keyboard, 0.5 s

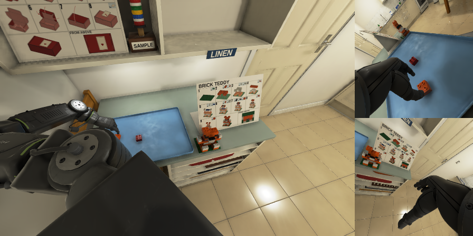R 380 247 -23, 0 100 0, 34 0 94, 81, tips 13 -10 103, 18 89 104, 3 90 105, -11 90 102, -24 88 86. L -355 544 366, 0 100 0, -100 0 -5, 27, tips 12 -12 104, 12 -67 105, 5 -37 62, -8 -34 55, -18 -33 50. Base. Head 43 49. Camera 613, 0 75 66, 100 0 0

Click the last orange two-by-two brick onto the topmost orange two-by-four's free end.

L> d1 f17 s1
